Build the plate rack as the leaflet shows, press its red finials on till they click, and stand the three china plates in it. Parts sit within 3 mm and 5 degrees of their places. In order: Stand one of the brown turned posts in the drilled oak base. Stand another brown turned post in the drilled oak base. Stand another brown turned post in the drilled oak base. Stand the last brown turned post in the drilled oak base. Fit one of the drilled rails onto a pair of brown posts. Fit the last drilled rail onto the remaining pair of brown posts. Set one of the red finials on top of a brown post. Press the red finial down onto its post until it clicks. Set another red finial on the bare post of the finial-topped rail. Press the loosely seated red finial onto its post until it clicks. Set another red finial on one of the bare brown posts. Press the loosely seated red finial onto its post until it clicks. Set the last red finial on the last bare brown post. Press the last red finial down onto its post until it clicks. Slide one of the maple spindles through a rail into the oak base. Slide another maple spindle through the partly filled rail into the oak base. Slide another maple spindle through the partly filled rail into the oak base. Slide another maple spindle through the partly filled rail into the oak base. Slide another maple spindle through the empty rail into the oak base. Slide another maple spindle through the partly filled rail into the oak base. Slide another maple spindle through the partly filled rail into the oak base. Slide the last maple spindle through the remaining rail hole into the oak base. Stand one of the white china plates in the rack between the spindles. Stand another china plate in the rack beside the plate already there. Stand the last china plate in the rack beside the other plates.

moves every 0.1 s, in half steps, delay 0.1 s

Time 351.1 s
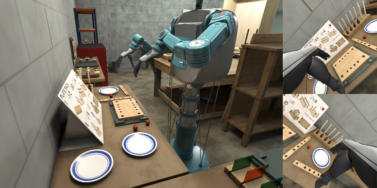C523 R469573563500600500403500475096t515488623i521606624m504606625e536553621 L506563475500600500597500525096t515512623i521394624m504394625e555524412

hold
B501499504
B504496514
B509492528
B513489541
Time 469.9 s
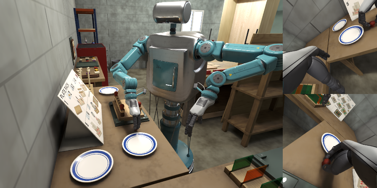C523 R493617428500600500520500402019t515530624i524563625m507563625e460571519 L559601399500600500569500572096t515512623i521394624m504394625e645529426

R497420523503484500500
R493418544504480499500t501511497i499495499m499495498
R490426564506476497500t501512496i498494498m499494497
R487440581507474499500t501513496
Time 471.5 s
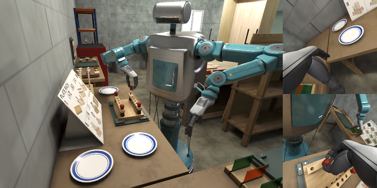C523 R483592500494599515581513443018t516530624i523563625m506563625e435558567 L559601399500600500569500572096t515512623i521394624m504394625e645529426

R497534523503494500500
R499522504
R499508501
hold
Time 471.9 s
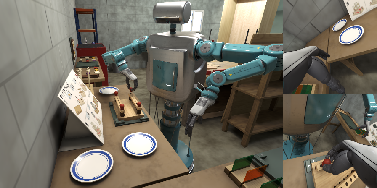C523 R483597503494599516583514446018t516530624i523563625m506563625e436559570 L559602399500600500569500572096t515512623i521394624m504394625e645529426

R500500500
hold
R499504499501500501500
R499508499504500501500
R499510499
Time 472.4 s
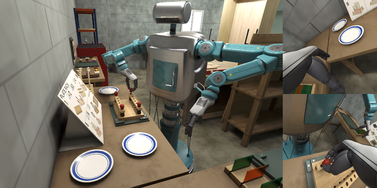C523 R483597503493598517583515446018t516530624i523563625m506563625e436559569 L559601399500600500569500572096t515512623i521394624m504394625e645529426

R499510499
R500508500
R500506503
R499502504t500512496
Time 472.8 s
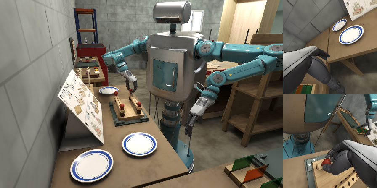C523 R483599503493598518583515446018t516530624i523563625m506563625e436560569 L559601399500600500569500572096t515512623i521394624m504394625e645529426

R499500504497500500500
R499500504496500499500
R497502506490500496500
R497502506486500494500
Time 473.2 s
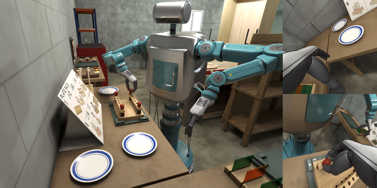C523 R482599504494599515583513445018t515530624i523563625m506563625e436560573 L559601399500600500569500572096t515512623i521394624m504394625e645529426

R497502506484500493500
R499502504486500494500
R500502503489500497500
R499502501493500499500
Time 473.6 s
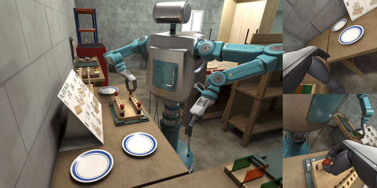C523 R482600504498600504583504444018t515530624i523563625m506563625e437559580 L559601399500600500569500572096t515512623i521394624m504394625e645529426

R499506501497500497500
R500506500
R500504500
hold
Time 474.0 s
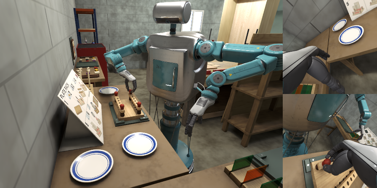C523 R482601504500600502583501444018t515530624i523563625m506563625e438559581 L559601399500600500569500572096t515512623i521394624m504394625e645529426

hold
Rt500512497m500495499
Rt500506498i500497499m500498499
Rt500499500i500501500m500500499
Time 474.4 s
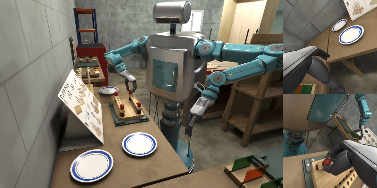C523 R482601505500600502583501444018t515530624i524563625m506563625e438559581 L559601399500600500569500572096t515512623i521394624m504394625e645529426

Rm500501500
Rt500499500i500502500m500501500
Rt500498500i500502500m500502500
Rt500497500i500503500m500503500
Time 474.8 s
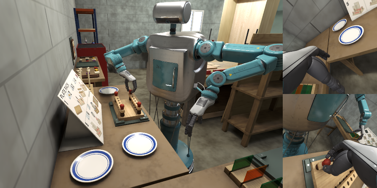C523 R482601505500600502583501444023t515528624i524566625m506565625e438559581 L559601399500600500569500572096t515512623i521394624m504394625e645529426

hold
Ri500502500m500502500
R500488500
R500470500
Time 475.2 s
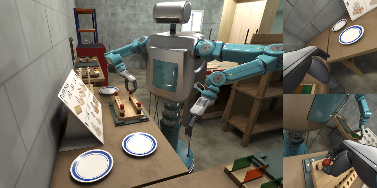C523 R482600505500600502583501444027t515526624i524568625m506568625e437559581 L559601399500600500569500572096t515512623i521394624m504394625e645529426

R500470500t501506500i500494500m500494500
Rt501508500i500492500m500493500
Rt501504500i500498500m500499500
Rt500500501i500498500m500499500
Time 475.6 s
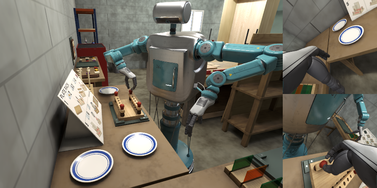C523 R482596505500600502583501444017t516532624i524563625m506564625e437557581 L559601399500600500569500572096t515512623i521394624m504394625e645529426

Rt500502500i500495500m500496500
Rt500504500i500495500m500496500
Rt500503500i500498500
Rt500506498i499498499m500498499
Rt500501500i500499500m500498500
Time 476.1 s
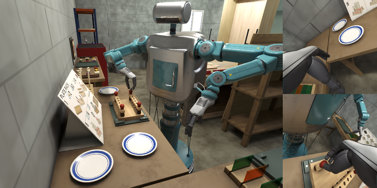C523 R482596505500600502583501444007t516536623i523558625m506559625e437558581 L559601399500600500569500572096t515512623i521394624m504394625e645529426

Rt500503499i500498499
Rt500507498i500496499m500497499
Rt500499500i500501500m501500500
R500506500t500501500i500499500m500499499
R500518500t501505498i499497499m500497498
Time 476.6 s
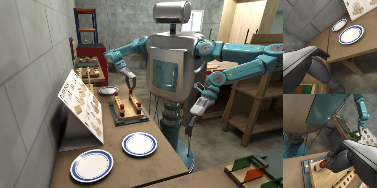C523 R482597505500600502583501444004t515538623i524557625m506557624e437558581 L559601399500600500569500572096t515512623i521394624m504394625e645529426

R500524500t501511496i499494498m499494498
R500526503t501507498i499497499m500497500
R500528503t500502500i500501500m500500501
hold
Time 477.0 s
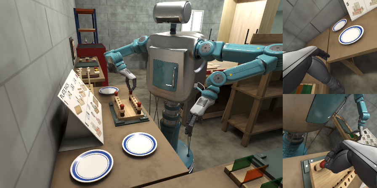C523 R482598504499600501583501444002t515537623i523554624m506555622e437558581 L560601399500600500569500572096t515512623i521394624m504394625e645529426

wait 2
R497516503
R497504503
R497494503t501500500i500502501m500503503
R497484503t500496501i501504501m500505502
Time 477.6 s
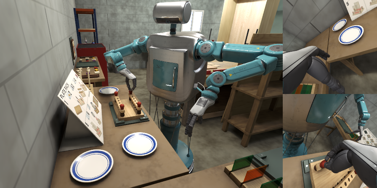C523 R482598504499600502583501444002t515539623i523556624m506556623e437558581 L559602399500600500569500572096t515512623i521394624m504394625e645529426

R492462506500506500500t500489501i501510501m500510501
R479446507500512500500t499489501
R452444517500518500500
R428452527500524500500t500497500
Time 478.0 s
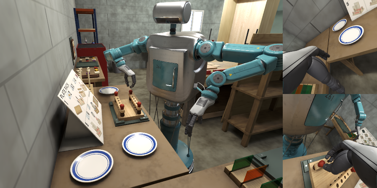C523 R479589506500600502580501440021t515529624i524565625m506565625e436552585 L559601399500600500569500572096t515512623i521394624m504394625e645529426

R412464534500530500500
R408474535500534500500
R409478531500534500500
R411480527500534500500
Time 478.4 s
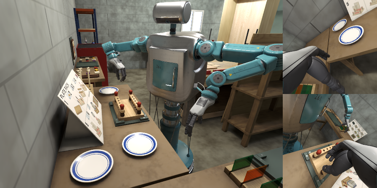C523 R460582513500600502564501423024t515528624i524566625m506566625e440541601 L559601399500600500569500572096t515512623i521394624m504394625e645529426

R412482520500536500500
R412482514499536501500
R414482507499534501500
R412482500501534501500
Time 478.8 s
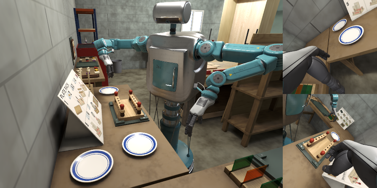C523 R441578517501600501541500409024t515528624i524566625m506566625e443536606 L559601399500600500569500572096t515512623i521394624m504394625e645529426

R412482491501536501500
R411482484499536501500
R410480477499534501500e482510467
R407480471500534503500
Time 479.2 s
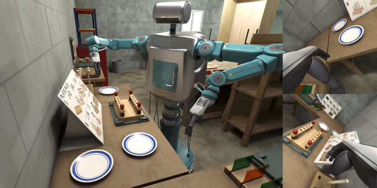C523 R421573515501600500516500401024t515528624i524566625m506566625e440538601 L559601399500600500569500572096t515512623i521394624m504394625e645529426

R405486467500532503500
R410498469500530500500
R425514476501524501500
R446532483500518503500
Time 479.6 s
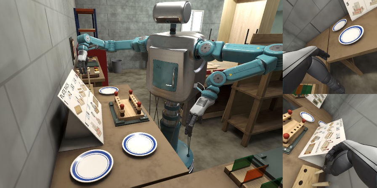C523 R402572508502600500493500400024t515528624i524566625m506566625e436542590 L559601399500600500569500572096t515512623i521394624m504394625e645529426

R472546489500510503500
R492554494500504503500
R499550499
R501538501
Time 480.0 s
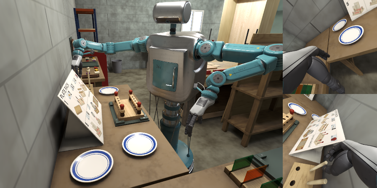C523 R396581507500600501486501401024t515528624i524566625m506566625e436545589 L559601399500600500569500572096t515512623i521394624m504394625e645529426

R501520501
hold
hold
Rt500503500i500497500m500498500
Rt500505500i500495500m500496500
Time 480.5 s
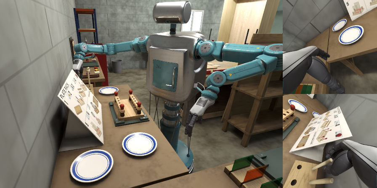C523 R396585507500600501486500401023t515528624i524565625m506566625e436546590 L559601399500600500569500572096t515512623i521394624m504394625e645529426

Ri500495500m500496500
Rt500504500i500495500m500496500
Rt500504500i500495500m500496500
Ri500495500m500496500
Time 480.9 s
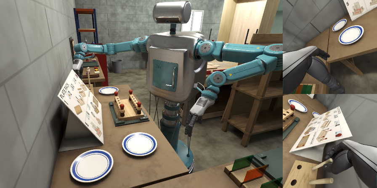C523 R396585507500600501486500401011t515534624i524559626m506561625e436546590 L559601399500600500569500572096t515512623i521394624m504394625e645529426

Rt500504500i500494500m500496500
Rt500504500i500494500m500496500
Rt499500500i499495500m500495500
Rt500503499i499498499m500499499
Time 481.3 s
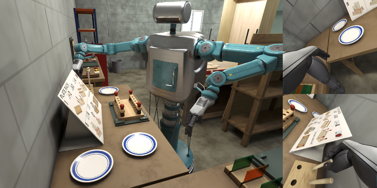C523 R396585507500600500486500401005t515535625i525553626m506557626e436546590 L559601399500600500569500572096t515512623i521394624m504394625e645529426

Rt501507497i499498498m500498498
R500502500t501512496i499497498m500497498
R500498500t501510497m500496498
R500482500i499496498
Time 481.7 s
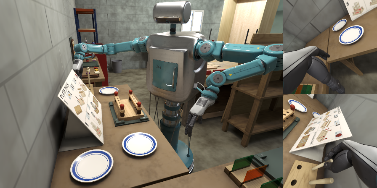C523 R396585507500600501486501401003t516538624i524553625m506557625e436546590 L559601399500600500569500572096t515512623i521394624m504394625e645529426

R499462499i499495498m500495498
R500442500
R504430499
R523432492503500497500
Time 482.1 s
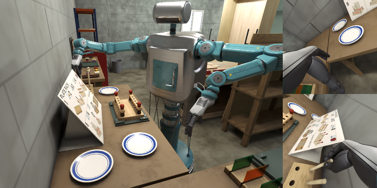C523 R397574507500600500486500401002t516538624i524552625m506557625e435543588 L559601399500600500569500572096t515512623i521394624m504394625e645529426

R544444485504500496500
R567460476504500496500
R584472471506500494500e496488493
R593482466507500493500
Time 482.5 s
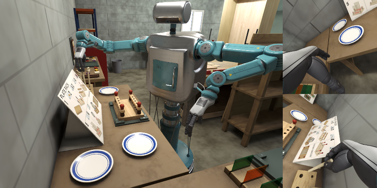C523 R410564502503600504486504401002t516538624i524552625m506557625e434540586 L559602399500600500569500572096t515512623i521394624m504394625e645529426

R595490465507500493500
R593494461509500492500
R592494456509500492500
R589494448509500492500i499497499
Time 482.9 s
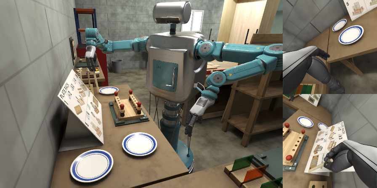C523 R431562494508599510487511402002t516538624i524552625m506557625e432541578 L559601399500600500569500572096t515512623i521394624m504394625e645529426

R582492441509500492500
R577492432509500492500
R571494427507500493500
R567494422506500492500
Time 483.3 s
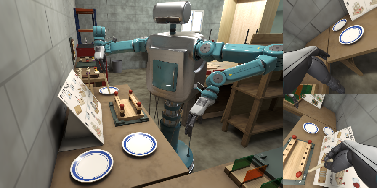C523 R448561480514598516487518402002t516538624i524553625m506557625e431541559 L559601399500600500569500572096t515512623i521394624m504394625e645529426

R562494418506500492500e514486401
R558498417507500493500
R555502417506500494500
R551514424504500496500
